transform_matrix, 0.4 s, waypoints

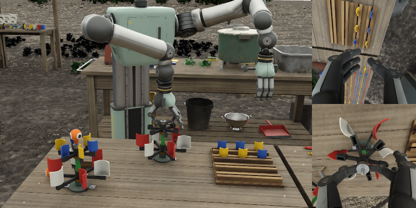R 416 -34 1007, -1 -1 -100, 45 89 -1, 21, tips 0 -22 128, 23 77 145, 0 16 130, -23 79 145. L 559 355 1134, 0 0 -100, -92 39 0, 17, tips 0 18 145, 23 -16 147, 0 -17 147, -23 -16 146. Base. Camera 1660 -600 1550, -87 37 -31, 39 92 1
right matrix: -0.891 0.455 -0.010 0.416 0.455 0.891 -0.008 -0.034 0.005 -0.011 -1.000 1.007; gripper: 0.021; thumb: 0.000 -0.022 0.128; index: 0.023 0.077 0.145; middle: 0.000 0.016 0.130; ring: -0.023 0.079 0.145
left matrix: -0.390 -0.921 0.003 0.559 -0.921 0.390 -0.001 0.355 -0.001 -0.003 -1.000 1.134; gripper: 0.017; thumb: 0.000 0.018 0.145; index: 0.023 -0.016 0.147; middle: 0.000 -0.017 0.147; ring: -0.023 -0.016 0.146
base: 0.000 0.000 0.000

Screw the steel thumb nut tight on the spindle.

right matrix: -0.459 0.889 -0.011 0.414 0.889 0.459 -0.010 -0.035 -0.004 -0.014 -1.000 1.007; gripper: 0.023; thumb: 0.000 -0.023 0.128; index: 0.023 0.078 0.145; middle: 0.000 0.018 0.130; ring: -0.023 0.078 0.145
left matrix: -0.395 -0.918 0.003 0.558 -0.918 0.395 -0.003 0.355 0.001 -0.004 -1.000 1.134; index: 0.023 -0.016 0.146; middle: 0.000 -0.017 0.146
